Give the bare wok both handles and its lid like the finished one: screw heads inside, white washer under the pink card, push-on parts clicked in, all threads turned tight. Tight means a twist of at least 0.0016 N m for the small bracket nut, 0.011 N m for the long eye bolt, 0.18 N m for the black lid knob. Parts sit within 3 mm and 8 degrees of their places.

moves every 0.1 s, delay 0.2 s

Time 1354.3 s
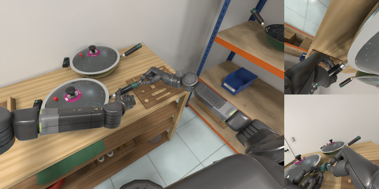C551 R499618364413545482468476592000t515541624i517550625m507544567r490541559l478540554e592606288 L475629358488502599454411496024t515473624i524434626m507434625r490457555l478458551e409572279 E478550

R500499498478511496500m500500501r499500500l500499500
R500499498478511496500t501505499m500500502r500499501l500499501
R499499498478511495500r500499502l500499502
R500499498478512495500
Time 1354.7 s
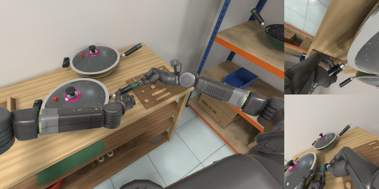C551 R499618364413545482483508598000t515540624i517549625m507544566r490542558l478541553e602587296 L475629357488502599454411497024t515473624i524434626m507434625r490457555l478458551e409572279 E478550

R500499499471515493500m500500501
R499498499461520491500
R499497499454524490500
R499498499453525489500e474494526
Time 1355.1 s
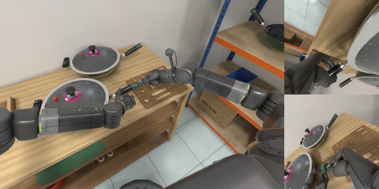C551 R499618364413545481504545589000t515540625i517549625m507544567r490541560l478540554e602584300 L475629357488502599454411496024t515473624i524434626m507434625r490457555l478458551e409572279 E478550

R499499498453524489500t501507498i501495499
R499498498453524489500i501495498m500500499r500501499l500501499
R499498498453524490500t501508497i501494498m500500498r500501498
R499498498453524490500t502509497i501493498m500500497l500501498
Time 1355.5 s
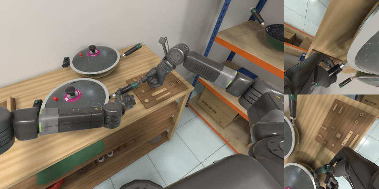C551 R499618364412545482538586534000t515540624i517549625m507544568r490541560l478540554e592582310 L475629357488502599454411496024t515473624i524434626m507434625r490457555l478458551e409572279 E478550

R499498498466517493500t502508497r500501498l500501498
R499498498484507496500m500501498r499501498
Rm500501498
R500498498500500500500t501505499i501495499m500501499
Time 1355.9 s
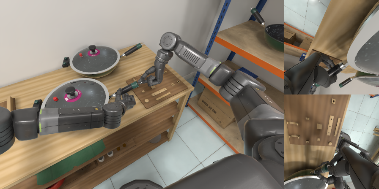C551 R499617364412545482548583473000t514541624i517549625m507544565r490543558l478542552e578581318 L475629357488502599454411497024t515473624i524434626m507434625r490457555l478458551e409572279 E478550

Rt501504499i500498499m500499502r500499502l501499501
Rt501501500i500501500m500499506r500498504l500499501
Rt501500500i499503501r500500503l501498503
Rt500499500i499504501m500500504r500500502
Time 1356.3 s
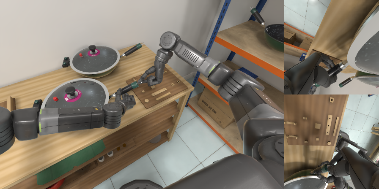C551 R499617364413545482549583472000t514539625i517549625m507544566r490542559l478541553e577581318 L475629357488502599454411496024t515473624i524434626m507434625r490457555l478458551e409572279 E478550

Rt500499499i499505500r500500502l501499502
Rt500498500i499505500l500500502
Rt500496500i499507500
Rt501491500i498517500m500500502r500500502l500500502
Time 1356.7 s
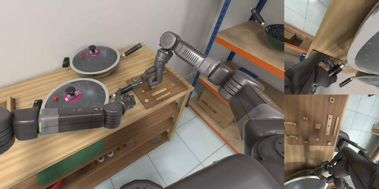C551 R499617364413545482549583472000t514538624i517551625m507544570r490541561l479539555e577581318 L475629357488502599454411496024t515473624i524434626m507434625r490457555l478458551e409572279 E478550

Rt501486500i499517499m500500503r500499503
R499499499514493503500t500491500i499511500r500499503l501500502
R500499499532484507500t500495500m499500502
R501500498544477510500t500499500l500500502
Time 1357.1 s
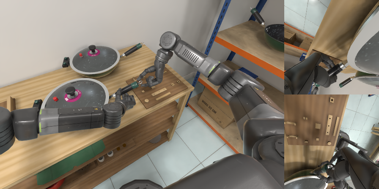C551 R499617364413545482548583474014t515527625i515567625m507544572r490541564l478539557e577581318 L475629357488502599454411497024t515473624i524434626m507434625r490457555l478458551e409572279 E478550

R500499498547476511500r500500501l500500501e538501477
R499499498548476511500
R499498499548476510500
R500499499547476510500
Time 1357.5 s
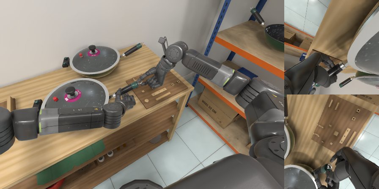C551 R499618364412545482534584542017t515525624i515569626m506544574r490540566l478539559e590582311 L475629357488502599454411496024t515473624i524434626m507434625r490457555l478458551e409572279 E478550

R500499499547476511500
R500499499540480509500
R500499500529486507500e509497492
R499499500522489505500
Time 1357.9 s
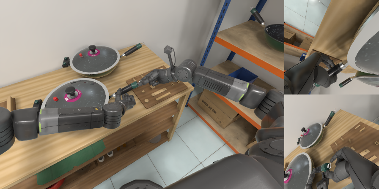C551 R499618364413545481500539592017t515524625i515569626m506544574r490540566l478539559e601584301 L475629357488502599454411496024t515473624i524434626m507434625r490457555l478458551e409572279 E478550

R500499500520491505500
R499500499519491504500
R499499499520490504500e492532484
R498498499522489504500e482548477
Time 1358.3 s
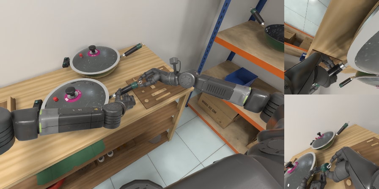C551 R499618364412545482483507598017t515524625i515569626m506544574r490540566l478539559e603584298 L475629357488502599454411497024t515473624i524434626m507434625r490457555l478458551e409572279 E478550

R499499498522489505500e474553474
R500498499522489505500e467549477
R500499499526487506500e455549480
R500499499534483507500e441544488
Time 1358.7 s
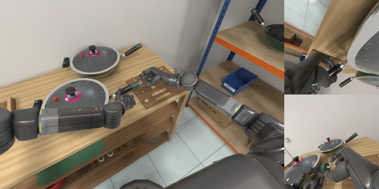C551 R498618364412545482469477592017t515525625i515569626m506544574r490540566l478539559e597600290 L475629357488502599454411497024t515473624i524434626m507434625r490457555l478458551e409572279 E478550

R499500499541479508500
R499498499545477509500
R499498499542479509500
R500498498526487506500
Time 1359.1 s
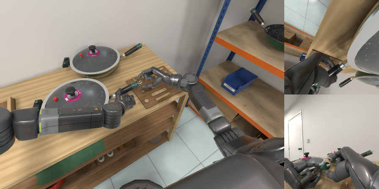C551 R499618365413545482453428551017t515525625i515569626m506544574r490540566l478539559e572617289 L475629358488502599454411496024t515473624i524434626m507434625r490457555l478458551e409572279 E478550

hold
hold
R499498498
hold
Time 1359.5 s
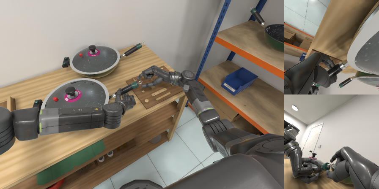C551 R499618364412544482452417528017t515525625i515569626m506544574r490540566l478539559e567615294 L475629357488502599454411497024t515473624i524434626m507434625r490457555l478458551e409572279 E478550

hold
hold
hold
Rt500503500i500496500
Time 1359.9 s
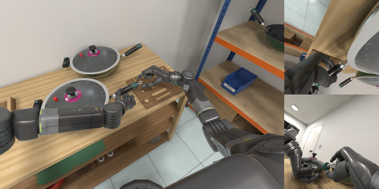C551 R499618364412545482452417528017t515525625i515569626m506544574r490540566l478539559e567615294 L475629357488502599454411496024t515473624i524434626m507434625r490457555l478458551e409572279 E478550

Rt500506500i500494500
R499499499i500494500
Rt500505500i500493500
Rt500504500i501493500
Rt500505500i501493500
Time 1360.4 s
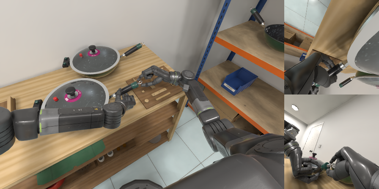C551 R499618364412545482452417528009t515530625i515563626m506544574r490540566l478539559e567615294 L475629357488502599454411496024t515473624i524434626m507434625r490457555l478458551e409572279 E478550

Rt500505500i501493500
R500499498497502499500t500505500i501493499
R500499498481510495500t500505500
R500499499464518491500t500505500i500498500
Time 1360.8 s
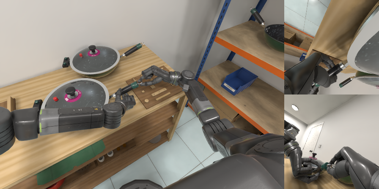C551 R499618364412545482452417529000t515536625i516555626m506544574r490540566l478539559e567615294 L475629357488502599454411497024t515473624i524434626m507434625r490457555l478458551e409572279 E478550

R500499498456523490500t500505500e543498475
R499498498457523491500t500503498i500495498r500500499e560476491
R499498498464519493500t501507497i502491497m500500497r500500497l501500498e561460507
R500500499471515494500t501508496
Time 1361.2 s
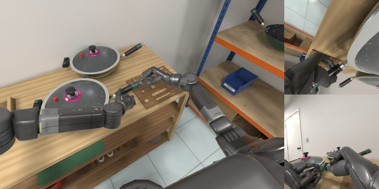C551 R499618364413546482457449575000t515540625i517552626m506544574r490540566l478539559e578616286 L475629357488502599454411496024t515473624i524434626m507434625r490457555l478458551e409572279 E478550

R500499499475513495500t501513497i501493498m501500497r500500497l501500497
R499498499478512495500t501512497m501500497r500500497
R500498498481510496500t502511497m500500497l501500498e518464517
R500499498487507497500i501491497m500500497r500500497l500500498
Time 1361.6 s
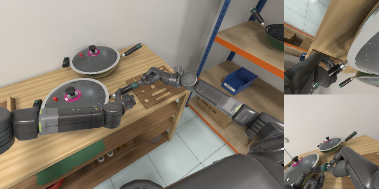C551 R498618364413545481473488596000t514541624i517549625m506544570r490540563l479539556e597600290 L475629357488502599454411497024t515473624i524434626m507434625r490457555l478458551e409572279 E478550

R499498499506497501500t502509497m500500497l500500498e495511495
Ri502490496m500500497r500501497l500500498
Rm500500497r500501497l500501498
R499498499500500500500m500500497
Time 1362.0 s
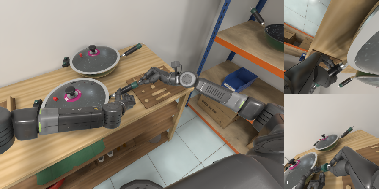C551 R498617364413545482476494597000t514540625i517549625m506544566r490540560l479539554e601592294 L475629357488502599454411496024t515473624i524434626m507434625r490457555l478458551e409572279 E478550

Ri501494498m500501498r500501498l500501499
Rt502507498i500498499m500501500r500502499l500501499
R500499498m500500502r500501501l500500501
R500499497496503500500i500498499m500499503r500500502
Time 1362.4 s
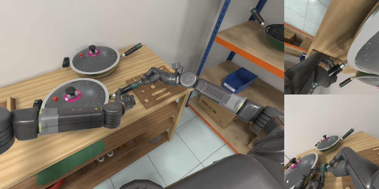C551 R498617364413545481476493597000t514540625i518547624m506544563r490542557l478541552e600595293 L475629357488502599454411496024t515473624i524434626m507434625r490457555l478458551e409572279 E478550

R499499497488507498500m500499503r500499503l501499502
R499499498481510496500e505484509
R499499499478511495500
R499499499475513494500
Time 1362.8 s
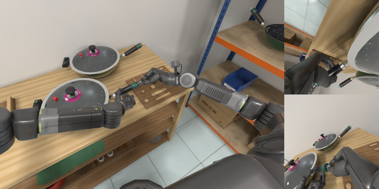C551 R498617364412545482482504598000t514539625i517548624m506544566r490542559l479540553e601591294 L475629357488502599454411496024t515473624i524434626m507434625r490457555l478458551e409572279 E478550

R499498498467517493500
R499498498458522491500
R499498499452525489500
R499498499450526489500
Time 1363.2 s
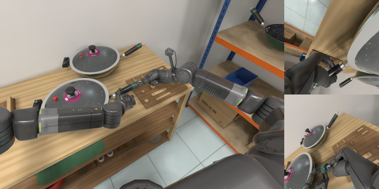C551 R498617364412544482504545589000t514539625i517548624m506544567r490541560l479540554e600589298 L475629357488502599454411496024t515473624i524434626m507434625r490457555l478458551e409572279 E478550

R499498499450526489500t502509498i500496499
R499498498450525489500t502510497i501495498m500501499r500501499l500501500
R498497498450525489500t502511497i501494498r500501498l500501499
R498497498453523490500i501492497m500501498l500501498
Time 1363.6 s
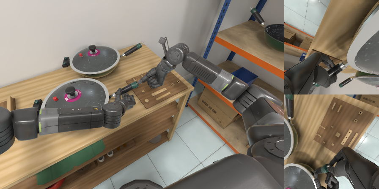C551 R499618364412545483539587530000t514540625i517548625m506544567r490541560l479540554e589587308 L475629357488502599454411496024t515473624i524434626m507434625r490457555l478458551e409572279 E478550

R498497498470514494500m500500498r499501498
Rm500500498r499501498
R500499498498501500500t503508497i502493497
R500499498500500500500t503506498i501495498r500499500
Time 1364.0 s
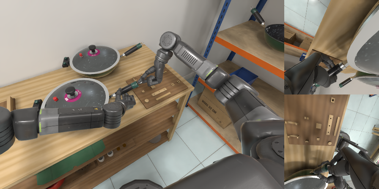C551 R499617364412545482548583472000t514541625i517549625m506545565r490543557l478541552e575585317 L475629357488502599454411497024t515473624i524434626m507434625r490457555l478458551e409572279 E478550

R499499498t502504499i501496499m500500501r500499501l500500501
Rt501502500i499500500m500499505r500498504l500499504
Rt500498500i499503501m500499507r500499504l500499503
Rt501494499i499507500m500500506l500500503
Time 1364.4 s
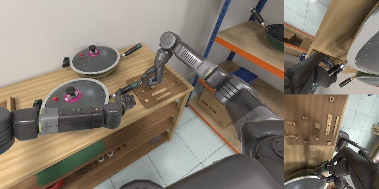C551 R499617364412545482548583471000t514540625i517550625m506545564r490542558l478541552e575585317 L475629357488502599454411496024t515473624i524434626m507434625r490457555l478458551e409572279 E478550

Rt501487499i498514499m500500505r500500502l500500502
Rt500484500i498520498r500500502
R500499499t500489500i499514500r500500502l501500502
Rt500496500i500506501m500500501r500500502
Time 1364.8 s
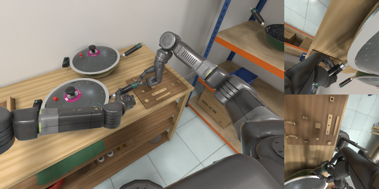C551 R498617363412545482548583471005t515532624i516560625m506544573r490541562l478540556e575585317 L475629357488502599454411496024t515473624i524434626m507434625r490457555l478458551e409572279 E478550

R500499499503499500500i500500501r500500502
R500499498519491504500r500500502l500499501
R500499498537481508500
R500499498546476510500r500499501e537504479
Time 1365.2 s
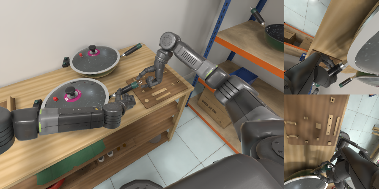C551 R498617364412545482548584476017t515525624i515570625m507544574r490541564l478540558e575585317 L475629357488502599454411497024t515473624i524434626m507434625r490457555l478458551e409572279 E478550

R500498499547476510500r500499501l501500501
R500499499547476510500
R499499499548476511500l501500501
R499499499547476511500
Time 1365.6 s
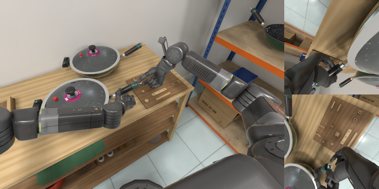C551 R499617364413545482533582547017t515525624i515569625m507544574r490540566l479539559e588587309 L475629357488502599454411496024t515473624i524434626m507434625r490457555l478458551e409572279 E478550

R500499499546477510500
R500499500538481508500e516498485
R500499500528486507500
R500498500523489506500
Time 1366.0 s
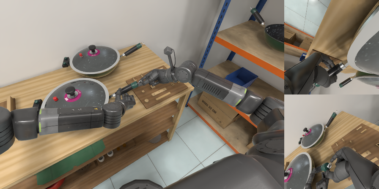C551 R498618363413546482499536593017t515525624i515569625m507544574r490540566l479539560e599590298 L475629357488502599454411496024t515473624i524434626m507434625r490457555l478458551e409572279 E478550

R499500499522489505500
R499499500522489505500
R499499499522489505500e485535483
R499498499522489505500e475547477
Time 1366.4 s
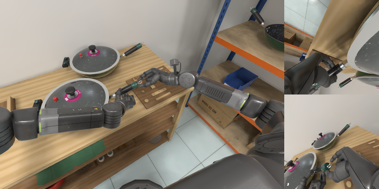C551 R498618364413545482479498598017t515525624i515569625m507544574r490540566l479539560e601592294 L475629357488502599454411496024t515473624i524434626m507434625r490457555l478458551e409572279 E478550

R499499498523489505500e466549476
R499498499527487505500e455546480
R500499499534483507500e439544487
R500499499540479508500e437530502
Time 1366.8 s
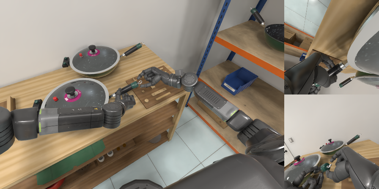C551 R498617364412545482467470589017t515525624i515569625m507544574r490540566l479539560e593606287 L475629357488502599454411496024t515473624i524434626m507434625r490457555l478458551e409572279 E478550

R499500498544477509500
R498498499543478509500
R499497499527487506500
R500497499511495502500
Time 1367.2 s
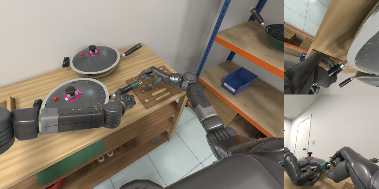C551 R499618364412545482452425546017t515525624i515569625m507544574r490540566l479539560e570618288 L475629357488502599454411497024t515473624i524434626m507434625r490457555l478458551e409572279 E478550

hold
hold
hold
hold
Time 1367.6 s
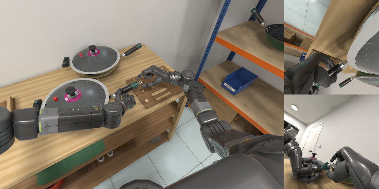C551 R499617364412545482452417529017t515525624i515569625m507544574r490540566l479539560e565616293 L475629357488502599454411496024t515473624i524434626m507434625r490457555l478458551e409572279 E478550

Rt500504500i500495500
hold
Rt500504500i500495500
Rt500504500i500495500
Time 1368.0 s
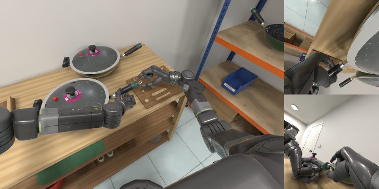C551 R499617364412545482452417529014t515527624i515567625m507544574r490540566l479539560e565616293 L475629357488502599454411496024t515473624i524434626m507434625r490457555l478458551e409572279 E478550

Ri500495500
Rt500503500i501495500
Rt500504500i501495500
R499499498497501499500i501495500
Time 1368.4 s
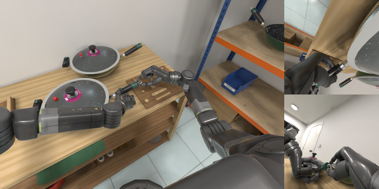C551 R499617364412545482452417529006t515532624i516560626m507544574r490540566l479539560e565616293 L475629357488502599454411496024t515473624i524434626m507434625r490457555l478458551e409572279 E478550

R499499498481509496500t500504500i500495500
R500500498464518492500t500504500i500495500
R501499498457523490500t500504500i501495499e540501473
R500497498459522491500t500504500i500500499e558481489
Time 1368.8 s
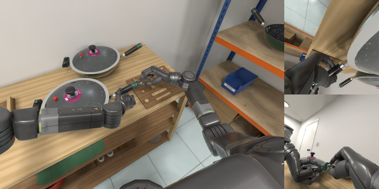C551 R498618364413545482452426547000t515536624i516555626m507544574r490540566l479539560e567617291 L475629357488502599454411497024t515473624i524434626m507434625r490457555l478458551e409572279 E478550

R499498498465519493500t500504500i500501500e562464505
R499500499471515494500t500504500e553455516
R499499499476513495500t500501499i500498499e542449523
R498498499477512495500t500504498i501494498m500500498r500500498l500500498e533444527
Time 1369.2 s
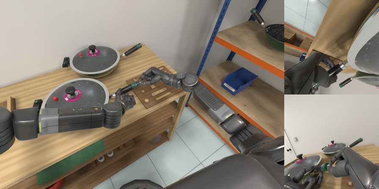C551 R498617364413545482466470589000t515540624i516555626m506544574r490540566l479539560e588611286 L475629358488502599454411496024t515473624i524434626m507434625r490457555l478458551e409572280 E478550

R500499498478512495500t500502499i501496499m500500497r500500497
R500499498478511495500t500503499m500500497r500500497l500500497e512463518
R500499497478511496500i500499500m500500497r500500497
R500498498479511496500m500500497r500501498l500501498
